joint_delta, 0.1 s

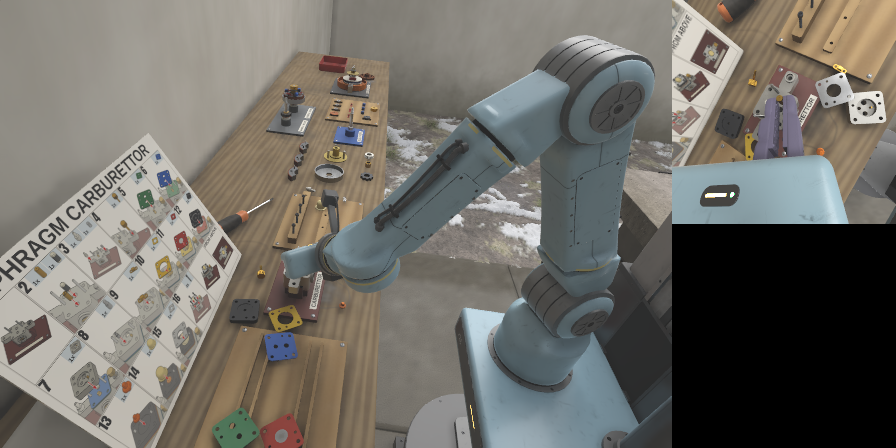R joints -21 19 -4 125 -93 57 -62, 525 0 102, 49 -63 -60, -80 -61 -1, 5. Torso joints 431. Camera 453 536 579, 5 -80 -60, -99 -12 8

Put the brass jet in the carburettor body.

R481521496516434515561495
